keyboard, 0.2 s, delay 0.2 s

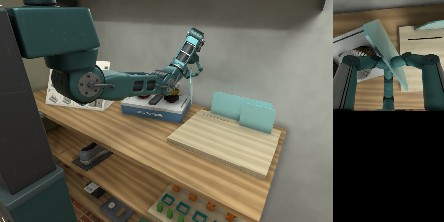R 124 333 1052, 12 97 21, 37 15 -92, 1, tips 0 -6 135, 12 7 136, -6 3 135. Base. Camera 1366, 0 45 89, 100 0 0

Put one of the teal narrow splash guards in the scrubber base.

> a6 f6 w8 k1 e3 j2 x1
